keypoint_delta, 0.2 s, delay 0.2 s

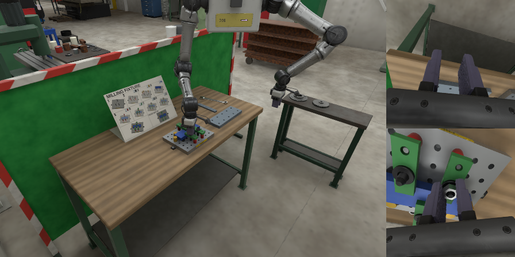R -18 767 1084, 0 100 0, -22 0 -98, 18. L 513 699 1276, 0 100 0, -60 0 -80, 28. Base. Camera 1739, 0 57 82, 100 1 0

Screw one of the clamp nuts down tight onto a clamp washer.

R499500501512500470492500527 L500500500 B500500500
